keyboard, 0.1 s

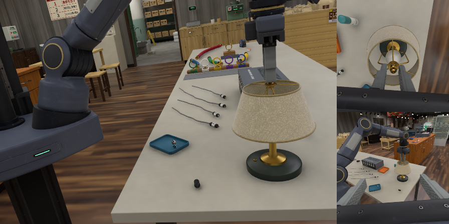R -377 -46 418, 88 17 44, 45 -5 -89, 110. L 194 155 594, 0 100 0, -21 0 -98, 24. Camera 1141, -5 33 94, 99 15 0

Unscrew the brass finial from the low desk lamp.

L> x24
